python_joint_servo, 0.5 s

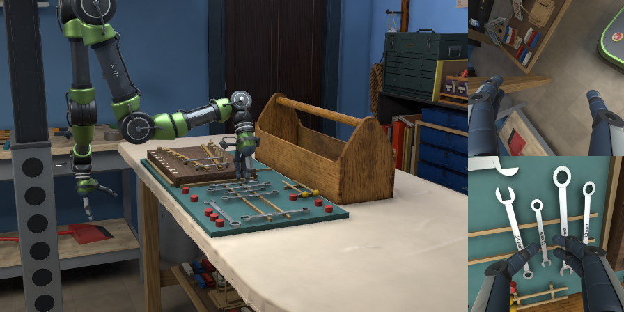R joints 2 10 94 -34 -102 -98, 526 -279 1031, 1 12 -99, 4 99 12, 21, tips 0 -20 146, 12 19 147, -12 18 147. L joints 87 -5 59 -3 -71 -63, 161 451 745, 54 2 -84, -74 -47 -49, 126, tips 0 75 145, 12 -74 147, -12 -74 147. Torso joints 833. Base. Camera -150 -1919 1528, 35 91 -23, 93 -36 0
right.servo_j([0.036, 0.182, 1.643, -0.587, -1.782, -1.706])
right.gripper.move(0.021)
right.move_thumb(0.000, -0.020, 0.146)
right.move_index(0.012, 0.019, 0.147)
right.move_middle(-0.012, 0.018, 0.147)
left.servo_j([1.527, -0.092, 1.036, -0.050, -1.233, -1.095])
left.gripper.move(0.126)
left.move_thumb(0.000, 0.075, 0.145)
left.move_index(0.012, -0.074, 0.147)
left.move_middle(-0.012, -0.074, 0.147)
torso.move(0.833)
base.move(0.000, 0.000, 0.000)

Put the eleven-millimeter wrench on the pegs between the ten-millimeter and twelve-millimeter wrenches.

right.servo_j([0.032, 0.177, 1.630, -0.602, -1.751, -1.721])
right.move_thumb(0.000, -0.020, 0.145)
right.move_index(0.012, 0.018, 0.147)
